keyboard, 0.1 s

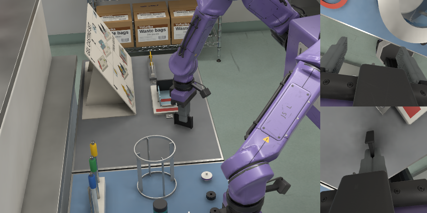R 43 1005 1404, 0 100 0, 49 0 87, 5. L 131 820 684, 0 100 0, -30 0 95, 94. Base. Camera 1046, -2 56 83, 100 4 0

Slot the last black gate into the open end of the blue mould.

R> a2 r19 w4 q3 x5
